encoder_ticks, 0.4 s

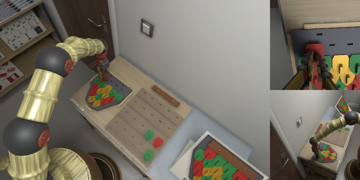R joints -28 41 25 69 4 51 25, 613 325 65, -12 0 -99, 0 -100 0, 7. Torso joints 254. Base. Camera 284 -223 1042, 36 29 -89, 65 -76 2
1731,2511,2336,2831,2093,2627,2332,7,254,0,0,2048

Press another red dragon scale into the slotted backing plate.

1731,2513,2339,2832,2093,2621,2332,0,254,0,0,2048
